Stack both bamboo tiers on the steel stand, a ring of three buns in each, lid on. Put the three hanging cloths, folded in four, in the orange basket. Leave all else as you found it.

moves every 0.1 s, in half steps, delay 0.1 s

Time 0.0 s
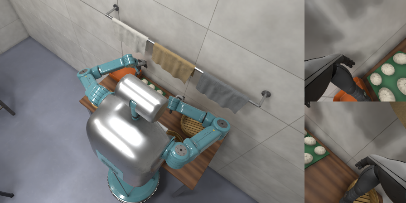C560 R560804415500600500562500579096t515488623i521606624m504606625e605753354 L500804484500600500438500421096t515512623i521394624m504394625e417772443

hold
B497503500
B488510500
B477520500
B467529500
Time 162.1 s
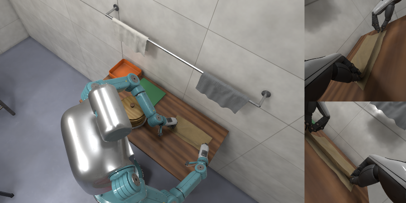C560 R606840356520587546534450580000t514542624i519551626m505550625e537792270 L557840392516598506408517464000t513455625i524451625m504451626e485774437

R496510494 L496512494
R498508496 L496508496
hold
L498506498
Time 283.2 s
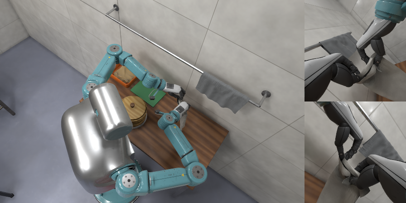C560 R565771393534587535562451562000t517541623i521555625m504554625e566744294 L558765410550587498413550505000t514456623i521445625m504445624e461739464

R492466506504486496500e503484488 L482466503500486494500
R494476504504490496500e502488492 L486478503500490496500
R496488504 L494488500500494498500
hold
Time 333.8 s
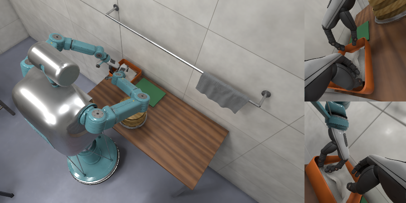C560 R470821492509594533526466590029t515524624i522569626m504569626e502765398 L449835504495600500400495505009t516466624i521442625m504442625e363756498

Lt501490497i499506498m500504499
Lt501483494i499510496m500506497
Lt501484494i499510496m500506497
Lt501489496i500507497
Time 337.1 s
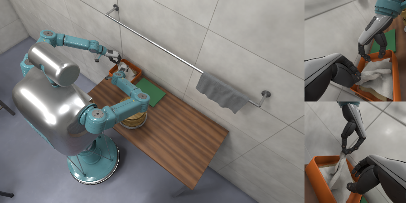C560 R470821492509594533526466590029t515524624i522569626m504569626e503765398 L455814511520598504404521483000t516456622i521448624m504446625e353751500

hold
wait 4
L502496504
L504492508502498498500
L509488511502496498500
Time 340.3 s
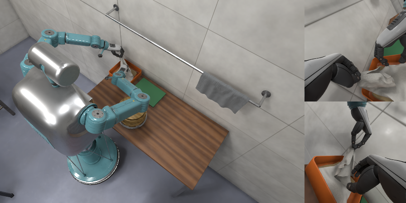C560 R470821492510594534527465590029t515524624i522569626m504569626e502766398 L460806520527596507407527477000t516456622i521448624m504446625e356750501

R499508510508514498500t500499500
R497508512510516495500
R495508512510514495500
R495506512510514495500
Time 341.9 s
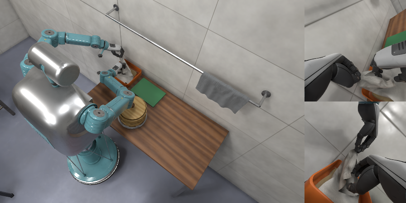C560 R462825503529587541550450571031t515524624i522570626m504570626e478777408 L460806520527596507407528477000t516456622i521448624m504446625e356750501

hold
R500500500
hold
hold
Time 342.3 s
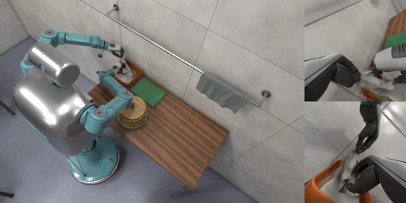C560 R462825504529587541550450571031t515524624i522570626m504570626e477777409 L460806520527596507407527477000t516456622i521448624m504446625e356750501

hold
hold
hold
hold
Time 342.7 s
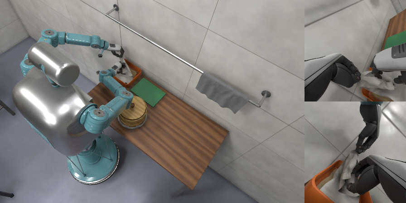C560 R462825504529587541550450571031t515524624i522570626m504570626e477777409 L460806520527596507407527477000t516456622i521448624m504446625e356750501

hold
hold
hold
hold
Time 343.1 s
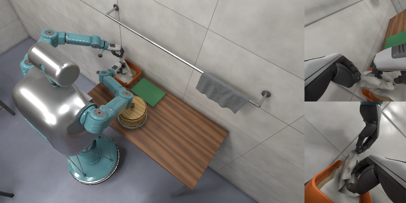C560 R462825504529587541550450571031t515524624i522570626m504570626e477777409 L460806520527596507407527477000t516456622i521448624m504446625e356750501

R498502502500504502500i500501500m500501500
R496502502498510502500t500499500
R494500504498514502500
R492500506498516502500t500498500i500501500m500501500
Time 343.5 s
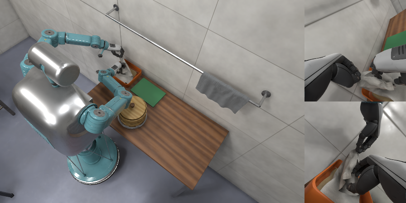C560 R461825504530587538555451568032t515523624i522571626m504571626e474777410 L460806520527596507407527477000t516456622i521448624m504446625e356750501

R494500506496518504500
R494500504496516504500i499501500m500501500
R494500504496516502500
R494500502496514502500i500501500
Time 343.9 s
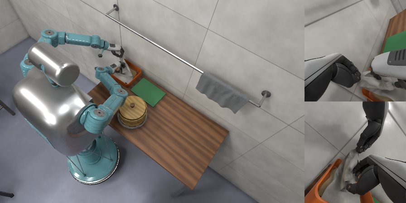C560 R460825505532589532564455562035t515522624i521571626m504572626e466777413 L460806520527596507407527477000t516456622i521448624m504446625e356750501

R494500502498512502500
R496500502498508502500t500501500i500499500m500499500
R498500502t501505499i500496499m500497499
R498500502t500502500i500497500
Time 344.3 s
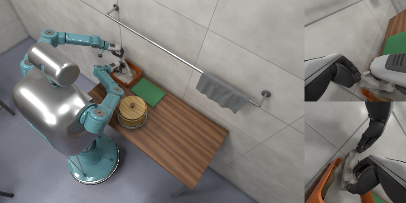C560 R459825505533590528569457558031t515524624i521570625m504570625e462776415 L460806520527596507407527477000t516456622i521448624m504446625e356750501

Rt500502500m500499500
Rt500505499i500497499m500498499
R498500502t500503500i500496500m500496500
Rt500503500i500495500
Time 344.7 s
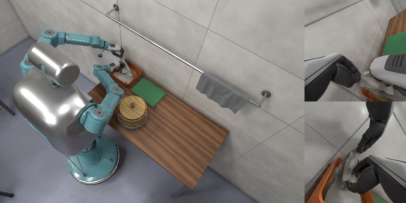C560 R459825505533590528569457558025t515527624i521567625m504568625e462776415 L460806520527596507407527477000t516456622i521448624m504446625e356750501

R498500502t500502501m500496501
Rt500503500i500497500m500496500
R498500500t500501500i500499500m500499500
Rt500504499i500496499m500499499
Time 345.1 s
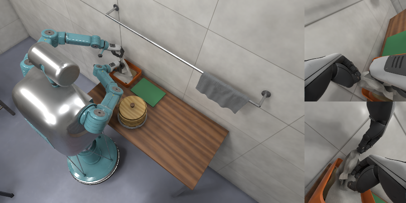C560 R459825506533590529569456558018t515530624i521563625m504563625e461776415 L460806520527596507407527477000t516456622i521448624m504446625e356750501

Rt500501500i500499500m500499500
Rt500502500i500498500
Rt501507498i500496499m500497499
Rt500500501i500499500m500499500
Rt500499500
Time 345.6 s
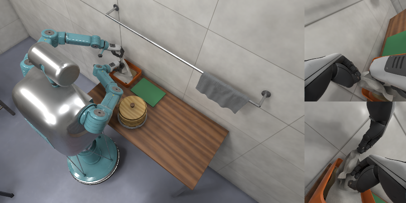C560 R459825506533590529569456558011t516534623i521559625m504562624e461776415 L460806520527596507407527477000t516456622i521448624m504446625e356750501

R500500502t500503499i500498499m500499500
Rt500499500i500501500m500501500
Rt500505499i500498499m500499499
Rt500509498i500495499m500497499
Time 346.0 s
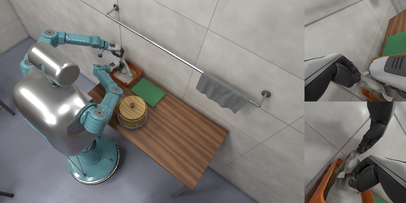C560 R459825506533590529569456558009t516536623i521559624m504561624e461775415 L460806520527596507407527477000t516456622i521448624m504446625e356750501

Rt501513496i499492498m500496499
hold
Rt499494503i500503502m500499502
Rt499494502i500504501m500502501
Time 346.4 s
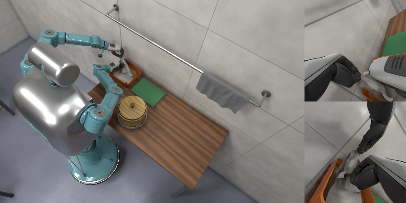C560 R459825506533590529569456558000t516542622i520555624m504558624e461775415 L460806520527596507407527477000t516456622i521448624m504446625e356750501

Rt500500501i500499500m500500501
Rt500498501i500501501
Rt501504499i500497499m500497499
Rt500500501i501499501m500496500
Rt500502501i501497500m500496500
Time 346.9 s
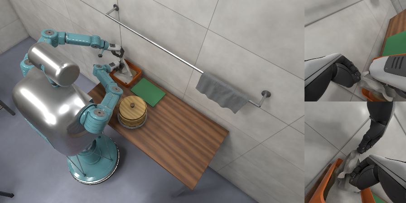C560 R459825506533590529569456558000t516541623i521555624m504556625e461775415 L460806520527596507407527477000t516456622i521448624m504446625e356750501

Ri500498501m500496501
Rt500503500i500496500m500496500
Rt500504500i500496500m500495500
Rt500505500i500495499m500495500
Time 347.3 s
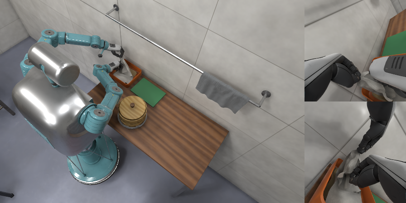C560 R459825506533590529569456558000t515541624i521553626m504551625e461775415 L460806520527596507407527477000t516456622i521448624m504446625e356750501

Ri500494499m500495500
Rt500506500
Rt501507497i499495498m500498498
Rt501515495i498489496m500494497
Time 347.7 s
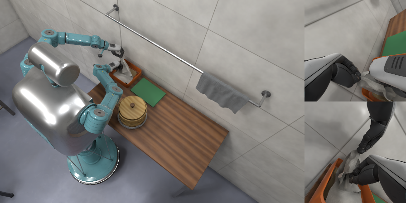C560 R459825506533590529569456558000t515542626i522551626m504548626e461775415 L460806520527596507407527477000t516456622i521448624m504446625e356750501

Rt502521492i498486494m501493496
Rm501493497
hold
Ri496488495
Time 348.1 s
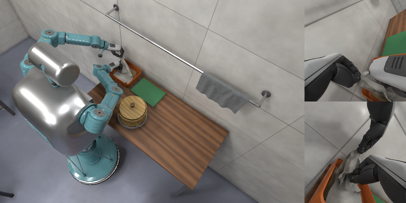C560 R459825506533590529569456558000t515545625i524549625m504547625e461775415 L460806520527596507407527477000t516456622i521448624m504446625e356750501

hold
hold
hold
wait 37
R502500496500496500500
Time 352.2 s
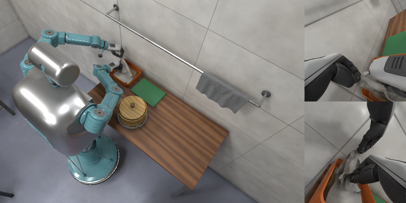C560 R459825506533590529569456558000t514544625i521550626m504547625e461775415 L460806520527596507407527477000t516456622i521448624m504446625e356750501

R506498492502490498500t502516494i498489495m500495497
R511498485502484498500t502505498i499497498m500502499 L500498500
R515496481502480498500t501501499i500498499
R517494477502478498500t501494500i501504500m500508501 L500496502
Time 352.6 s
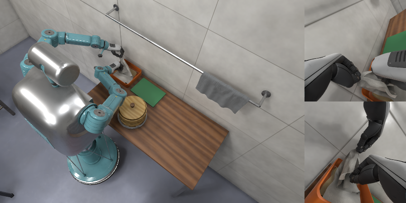C560 R461825503531589533561455565000t514544625i521552626m504549625e470778411 L460806521527596507407527477000t516456622i521448624m504446625e356750501

R517494475504476498500t501497500i500501500m500504501e568500470 L500494500
R516494473504478498500t501493500i500506500m500508501 L500492500500498498500
R516492471506478498500t501498500i500501500m501501500 L500488498502496496500
R516492467506478498500t500494500i500506500m500506500 L498482496502496494500
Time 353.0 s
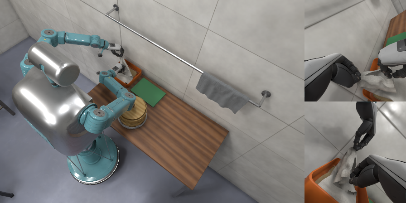C560 R464823498526587541549451573003t515538625i521556626m504556626e484778404 L460804520528596508407529476000t516456622i521448624m504446625e355750501

R518490463508480496500t500499500i500501500m500501500 L498474494502496494500
R518488463508480496500t500494500i500507500m500507500 L497466490502494492500
R518488463508480496500t500499500i500501500m500501500 L497462488502494492500
R516486465508480496500t500494500i500506500m500506500e552486459 L495460488502494492500
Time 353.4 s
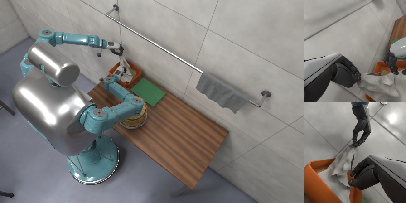C560 R467820490522584549536446576012t515534625i521560626m504561626e496777394 L460797519533594510410534472000t516456622i521448624m504446625e351750500

R512486465508480496500t500499500i500501500m500501500e546484461 L495460488504496492500e484492501
R510486471508484498500t500493500i500506500m500506500e536488466 L495458488504496494500
R509488475506490500500t500499500i500501500m500500499 L493458486502494494500
R509486477506492500500t500494500i500506500m500506500 L491458485502494492500
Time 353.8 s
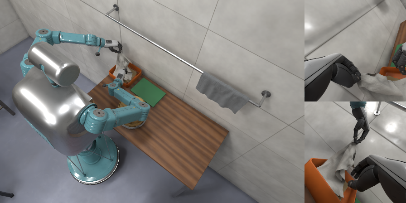C560 R470817484518580557525441576020t515529625i521564626m504564625e504774387 L459787516538592514414540469000t516456622i521448624m504446625e347749500

R507484478508492498500t500499500i500501500m500501500 L491456485504494492500
R507484478508492498500t500494500i500506500m500506500 L491454483504494494500
R505484480506492498500t501499500i500501500m500501500 L489452483502494494500
R505484482506492498500t501494500i500506500m500506500 L489450483502494492500
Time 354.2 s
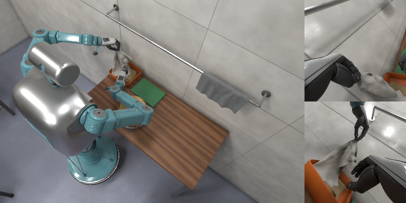C560 R471814480516577561520437575028t515525625i521569626m504569625e508773381 L457779513541589517417545467000t516456622i521448624m504446625e344748500

R503484484506492498500t500499500i500501500m500501500 L489452483504494492500
R501482484506492500500t500494500i500505500m500505500 L489454485504496492500
R501482486506494500500t500499500i500501500m500501500 L489454487504496492500
R499482490508496498500t500496500i500504500m500504500e509492489 L489454487504496492500
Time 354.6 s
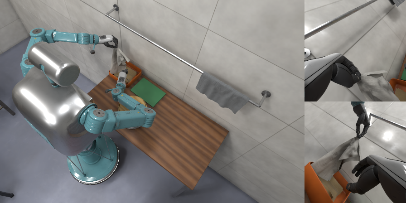C560 R471809476513574566515433572036t515522625i521572626m504573626e511772377 L454767509547586521422551465000t516456622i521448624m504446625e341747500

R497482490508498498500t500499500i500501500m500501500 L489454485504496492500
R497480490506498500500t500497500i500503500m500503500 L489452487506496492500
R497480490506498500500t500499500i500501500m500501500 L489454487506498492500e490482501
R500480492506498498500t500498500i500502500m500502500 L491454487505498490500
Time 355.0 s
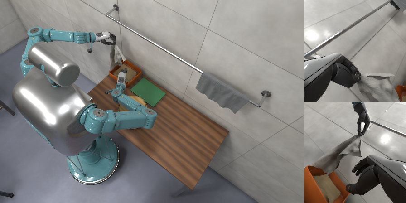C560 R470806474513571569514430570040t515519625i521575626m504575626e513771375 L453758507551582525425557465000t516456622i521448624m504446625e339744500

R498480492506498498500 L489454487503496490500
R498480494506498500500t500498500 L491458487504496492500
R498482494506498500500 L491462489504498492500
R498486496 L494470492504498494500
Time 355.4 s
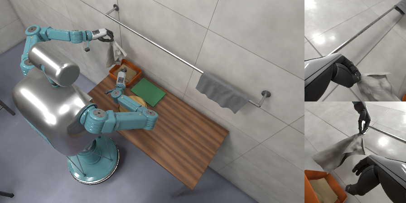C560 R470801473512568573512426566043t515518625i522576626m504576626e514770373 L451748504556577529431563465000t516456622i521448624m504446625e337742500

R500490498502500500500 L496478494502498496500
R500494500502500500500
hold
L500500500
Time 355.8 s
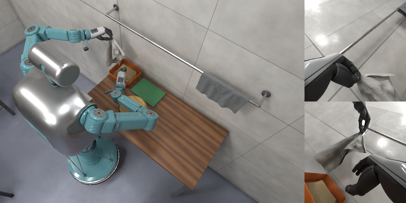C560 R470800473512567573512426566043t515518625i522576626m504576626e514770372 L450746504557577530432564465000t516456622i521448624m504446625e337742500

hold
hold
hold
hold
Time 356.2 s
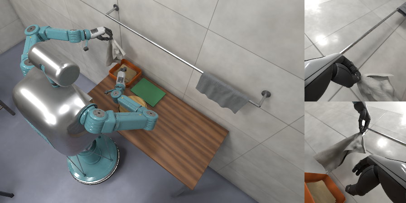C560 R470800473512567573512426566043t515518625i522576626m504576626e514770372 L450746504557577530432564465000t516456622i521448624m504446625e337742500

hold
hold
hold
hold
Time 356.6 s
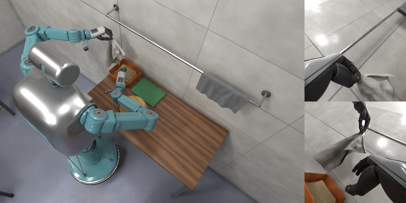C560 R470800473512567573512426566043t515518625i522576626m504576626e514770372 L450746504557577530432564465000t516456622i521448624m504446625e337742500

hold
hold
hold
hold
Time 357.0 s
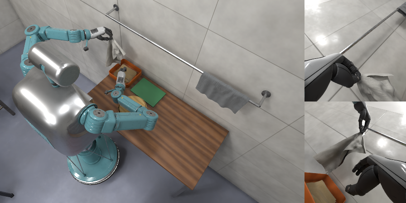C560 R470800473512567573512426566043t515518625i522576626m504576626e514770372 L450746504557577530432564465000t516456622i521448624m504446625e337742500

hold
hold
hold
hold
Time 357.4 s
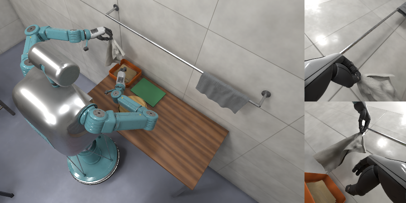C560 R470800473512567573512426566043t515518625i522576626m504576626e514770372 L450746504557577530432564465000t516456622i521448624m504446625e337742500

hold
hold
hold
hold
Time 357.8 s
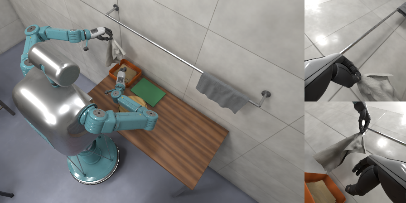C560 R470800473512567573512426566043t515518625i522576626m504576626e514770372 L450746504557577530432564465000t516456622i521448624m504446625e337742500

hold
R504486500498500506500e506484502
R508468500495502514500t500498500i500502500m500502500
R512450501491502523500t500497500i500503500m500503500
R514442505490502527500t500499500i500501500m500501500
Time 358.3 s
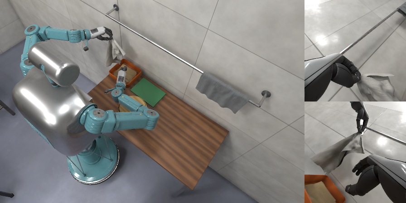C560 R471794473506570571519429568046t515516625i522577626m504578626e516766372 L450746504557577530432564465000t516456622i521448624m504446625e337742500

R514438507490504529500t500497500i500503500m500503500
R512438507490504529500i500502500m500502500e518452503
R513440509490504529500t501496500i500504500m500504500e516450505
R511442511490504531500t501499500i500501500m500501500e514452505
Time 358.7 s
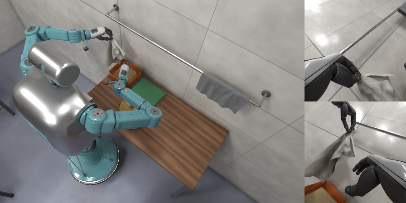C560 R473783474495575566533439572051t515514625i522580626m504580626e520756373 L450746504557577530432564465000t516456622i521448624m504446625e337742500

R509442511490504531500t500497500i500503500m500503500
R509440511490504529500
R507438514490504529500t500496500i500504500m500503500
R505440518490504529500i499502500
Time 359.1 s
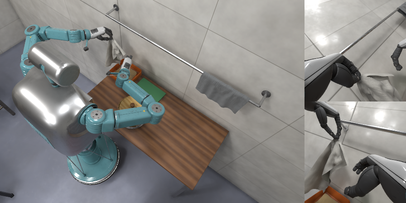C560 R475769477478577560549455575057t515511625i522583626m504583626e522747374 L450746504557577530432564465000t516456622i521448624m504446625e337742500

R501450522490502531500t500497500i499503500m500503500e501458516
R500462526490502529500
R492478535491504525500
R486492541493504518500
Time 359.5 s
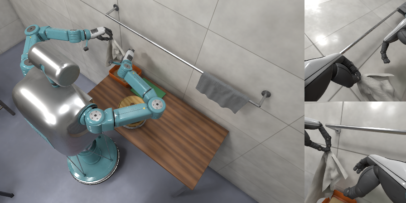C560 R474760481465575556557470577062t515508625i521586626m504586626e521740379 L450746504557577530432564465000t516456622i521448624m504446625e337742500

R483500543495502512500
R482500537496500508500
R487500523
hold
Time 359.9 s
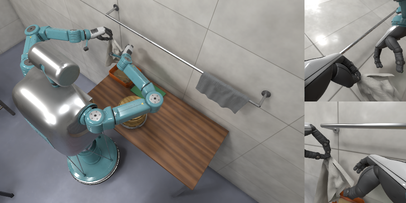C560 R470760490459574553560478577063t515508625i521586626m504586626e518740386 L450746504557577530432564465000t516456622i521448624m504446625e337742500

hold
hold
R496506504
R491514511t500499500i500501500
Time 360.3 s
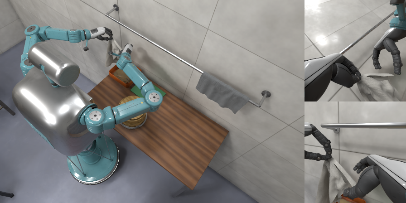C560 R470760490459574553560478577063t515508625i521586626m504586626e518741386 L450746504557577530432564465000t516456622i521448624m504446625e337742500

R485520515t500503500i500499500m500498500
R483522519t500500499m500499500
R483524519t500504500i500498500m500498500
R483522517t500499500i501500500m500501500
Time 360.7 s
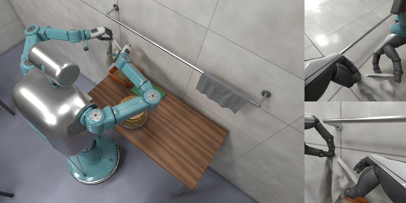C560 R466765494459574553560478577061t515509624i521585626m504585626e515744391 L450746504557577530432564465000t516456622i521448624m504446625e337742500

R487516513e491508513
R491512511e493502510
hold
hold
